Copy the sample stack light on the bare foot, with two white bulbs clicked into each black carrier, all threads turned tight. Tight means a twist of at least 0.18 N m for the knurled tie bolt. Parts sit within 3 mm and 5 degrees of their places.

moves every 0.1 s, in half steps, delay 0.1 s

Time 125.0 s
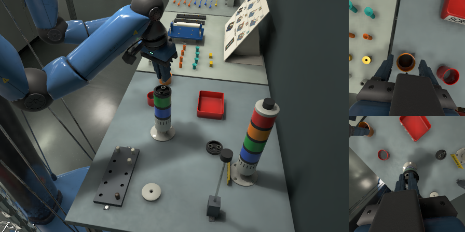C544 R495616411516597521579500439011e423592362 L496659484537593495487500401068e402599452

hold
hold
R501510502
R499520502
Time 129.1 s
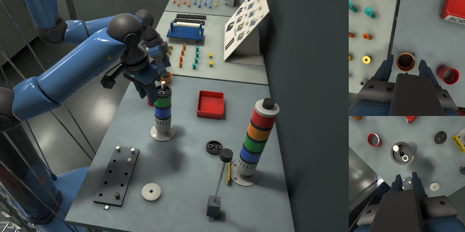C544 R484625393517597520576500435028e406598351 L495659484537593495487500401068e402599452

R464564444500504500500
R466566445500506500500
R467570447500506500500
R469574453500506500500
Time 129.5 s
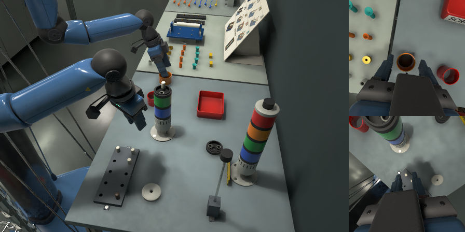C544 R476639380517597519574500432028e391599345 L495659484537593495487500401068e402599452

R476570463
R484562474498504499500
R491550484
R496538493500502500500
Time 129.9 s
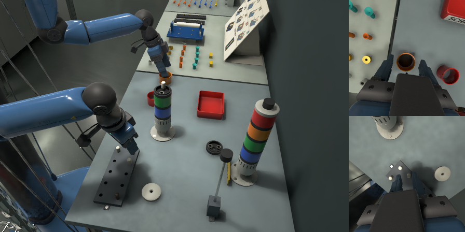C544 R470654372518597519571500430028e382598342 L495659484537593495487500401068e402599452

R499520498
hold
R500500500
hold
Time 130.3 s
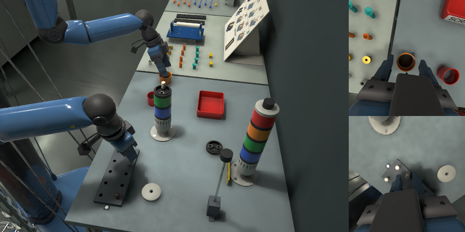C544 R470660371518597519571500429028e381598342 L495659484537593495487500401068e402599452

R500502500
R500518500
R500532500
R500534500
R500526500
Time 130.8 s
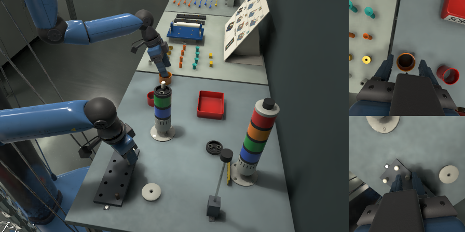C544 R470664371518597518571500429028e382598343 L495659484537593495487500401068e402599452

R498512499
hold
R500500500
hold
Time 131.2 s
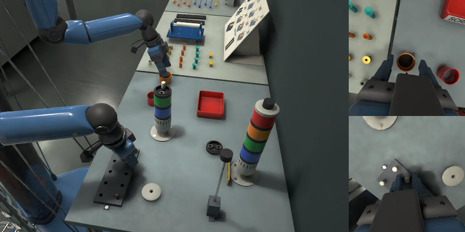C544 R470667370518597519571500429028e382598343 L495659484537593495487500401068e402599452

R500500500500500500472
hold
hold
hold
hold
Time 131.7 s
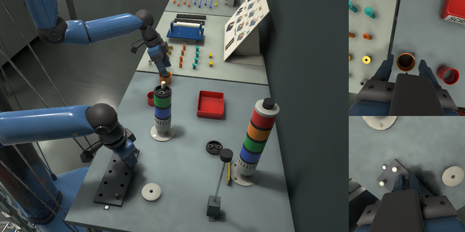C544 R470667370518597519571500429013e382598343 L495659484537593495487500401068e402599452

hold
R500496500
R500486500
R501472502
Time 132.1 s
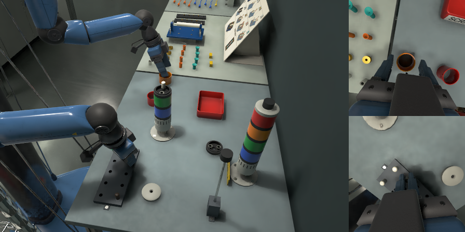C544 R470667370518597519571500429011e382598343 L495659484537593495487500401068e402599452

R505452509
R512436519500496500500
R525422532500494500500
R531414541500494500500
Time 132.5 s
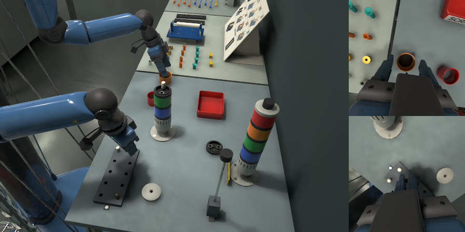C544 R472655373518597519572500431011e383598343 L495659484537593495487500401068e402599452

R536412548500494500500
R539414551501494502500
R540416555501494502500
R540418557500494500500
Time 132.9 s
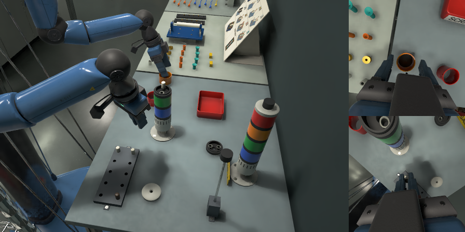C544 R480635384517597519575500434011e395599346 L495659484537593495487500401068e402599452

R540420557500494500500
R543424558500494500500
R542438556500494500500
R537454551
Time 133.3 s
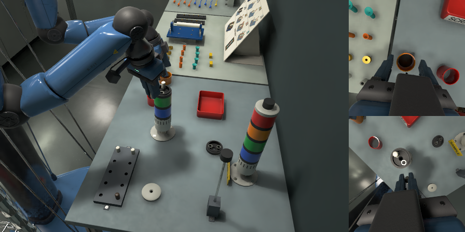C544 R489618397517597520578499437011e412596354 L495659484537593495487500401068e402599452

R525488534502496499500
R514516517
R504516505
R500504500500500500500
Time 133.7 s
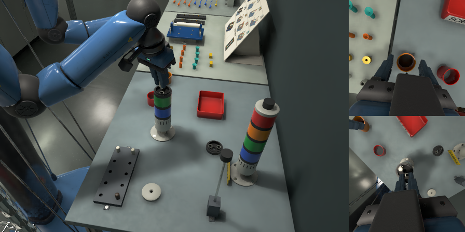C544 R494617404516597521579500439011e420594359 L496659484537593495487500401068e402599452

hold
R500500500
R501502502 L500504500
R501510502 L500526500500502500500
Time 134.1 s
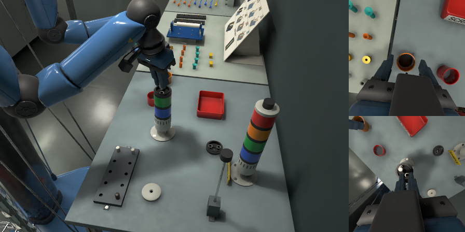C544 R494617404516597520579500439011e420594359 L495659484537593495487500401068e402599452

R499518502 L500548500
R499522502 L500544500
R501520502 L500530500
R500518500 L499516498
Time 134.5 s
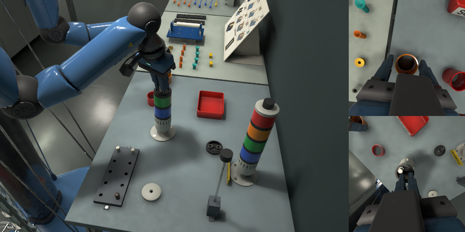C544 R494621404516597520579500439011e419594359 L496668484537593495486500401068e403599453

R500516500
R500514500 L498500501
R500520500
hold
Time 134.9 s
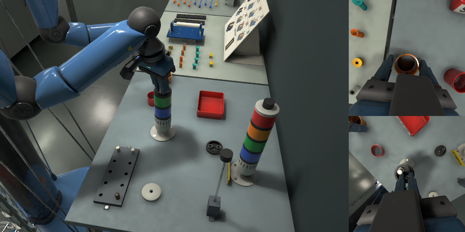C544 R494623404517596521579499439011e418594358 L495669484537593495486500401068e403599453

R500518500
R500506500
R499496498
R500494500
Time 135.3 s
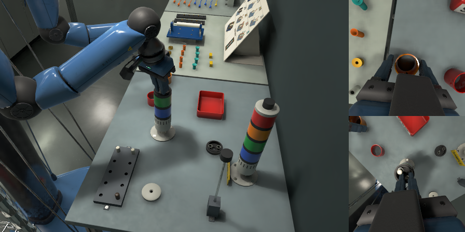C544 R494623404516597521579500439011e418594358 L495669484537593495486500401068e403599453

hold
hold
hold
hold
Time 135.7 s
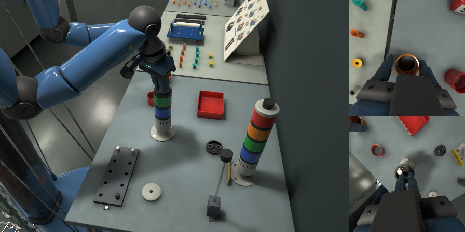C544 R494622404516597520579500439011e419594358 L495669484537593495486500401068e403599453

hold
hold
R500502500
R498504499
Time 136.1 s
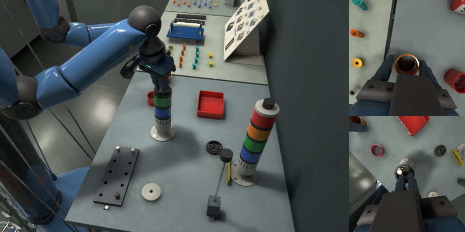C544 R494622404516597520579500439011e418594358 L496669484537593495486500401068e403599453

R498504499
hold
hold
R500500500500500500517 L500500500500500500482
hold
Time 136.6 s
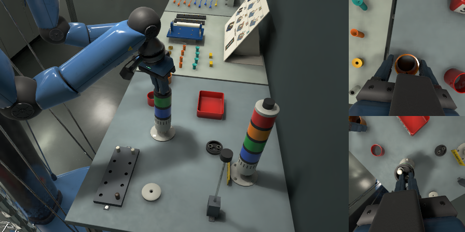C544 R494623404516597521579500439011e418594358 L495669484537593495486500401068e403599453

hold
hold
hold
hold
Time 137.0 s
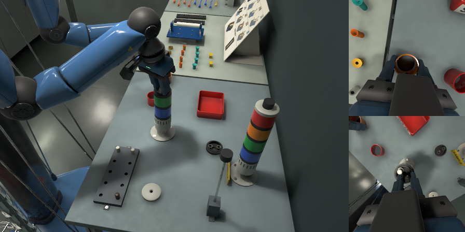C544 R494623404516597521579500439028e418594358 L495669484537593495486500401055e403599453

L500500500500500500494
hold
R500490500 L500494500
R500472500 L500482500
R505462490500502500500 L500464494
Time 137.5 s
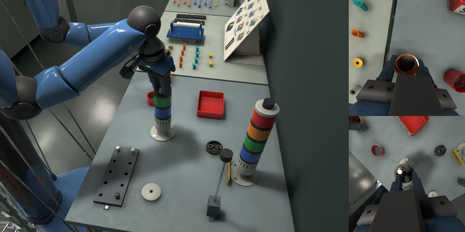C544 R494621404516597521579500439028e418594358 L496668484537593495486500401054e403599453

R513468473500508500500 L499446482
R521484454500514500500 L500432465
R531502432500518500500 L501422448
R536514420500520500500 L500422433
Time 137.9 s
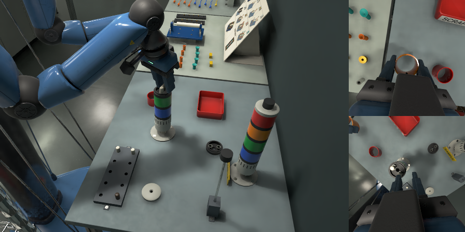C544 R498616397518597519574500433028e421594358 L495655479537593495487500401054e400599452

R536522420500522500500 L500426425
R535528422498522501500 L501430420
R536532426498522501500 L500432418
R532536434500520500500 L499434416
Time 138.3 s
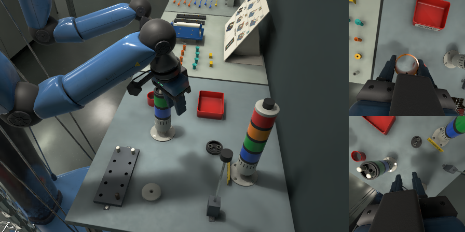C544 R506622379520597516562500422028e422594353 L495639462537593495487501401054e396599451

R527540444500518500500 L499436415
R519540459499514498500 L501440414
R511534476499510498500 L502442411
R505524488498508501500 L501444410
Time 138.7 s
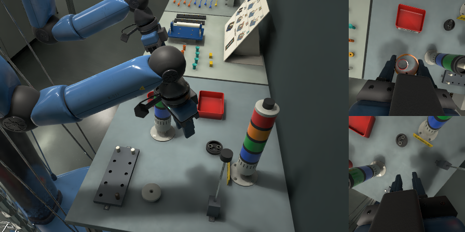C544 R511630368522597514552500415028e422594349 L495625443537593495487500401054e398599453

L499446408
L500448406
L500452404
R498500501 L501462408
